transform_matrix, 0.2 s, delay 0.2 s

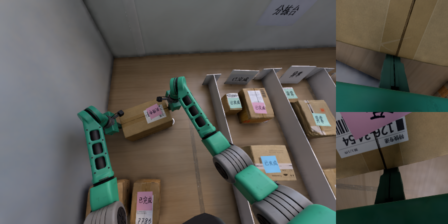R 519 -155 107, 0 18 -98, 100 -5 -1, 0. L 534 159 108, 0 -18 -98, -100 4 -1, 0. Base. Camera 251 -23 829, 33 -15 -93, -41 -91 0
right matrix: 0.054 0.999 0.003 0.519 0.981 -0.054 0.185 -0.155 0.185 -0.007 -0.983 0.107; gripper: 0.000
left matrix: -0.040 -0.999 0.002 0.534 -0.982 0.039 -0.185 0.159 0.185 -0.009 -0.983 0.108; gripper: 0.000
base: 0.000 0.000 0.000

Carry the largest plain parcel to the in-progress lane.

right matrix: 0.050 0.999 0.003 0.519 0.976 -0.049 0.210 -0.143 0.210 -0.007 -0.978 0.119
left matrix: -0.043 -0.999 -0.002 0.532 -0.977 0.043 -0.208 0.147 0.208 -0.007 -0.978 0.120
